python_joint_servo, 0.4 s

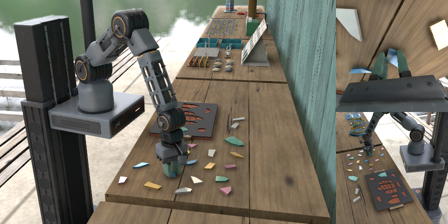R joints 24 46 106 0 29 14, 462 -176 841, -1 1 -100, -61 -79 0, 24. Torso joints 554. Base. Camera 884 -1187 1506, -36 85 -38, 92 39 -2
arm.servo_j([0.415, 0.803, 1.848, 0.007, 0.500, 0.237])
arm.gripper.move(0.024)
torso.move(0.554)
base.move(0.000, 0.000, 0.000)

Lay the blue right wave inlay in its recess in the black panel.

arm.servo_j([0.302, 0.626, 2.055, -0.007, 0.467, 0.513])
arm.gripper.move(0.017)
